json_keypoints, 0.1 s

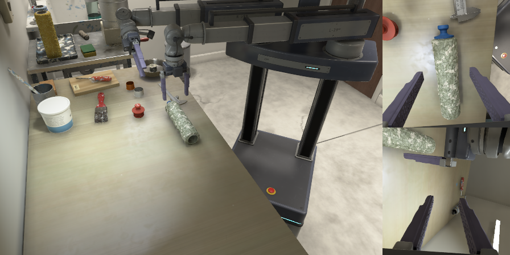R 484 -485 238, 58 63 -51, 34 38 86, 43. L 421 -388 122, 0 0 -100, -73 69 0, 80. Camera 1302 57 750, -72 -31 -63, -40 92 1
{"right": {"points": [414.6, -560.6, 299.6, 473.7, -496.7, 211.2, 495.3, -472.6, 265.7]}, "left": {"points": [420.4, -388.1, 242.1, 384.5, -353.4, 122.1, 457.1, -421.9, 122.1]}}

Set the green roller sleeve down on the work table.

{"done": true}
